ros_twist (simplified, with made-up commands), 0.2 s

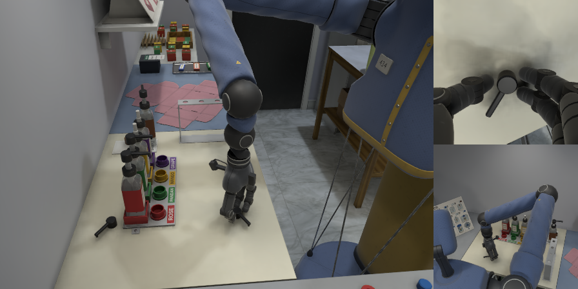R 607 35 24, -2 -1 -100, -73 -68 2, 32, tips 0 -28 176, 15 27 178, -15 27 178. Base. Camera 848 684 710, -22 -80 -55, -96 26 0

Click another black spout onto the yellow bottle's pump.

twist: {linear: {x: 0.003, y: 0.000, z: 0.002}, angular: {x: 0.00, y: 0.00, z: 0.00}}
gripper: {position: 0.015}
thumb: {thumb_x: 0.000, thumb_y: 0.048, thumb_z: 0.000}
index: {index_x: 0.000, index_y: -0.049, index_z: 0.000}
middle: {middle_x: 0.000, middle_y: -0.049, middle_z: -0.001}
cmd_vel: {linear: {x: 0.000, y: 0.000}, angular: {z: 0.00}}
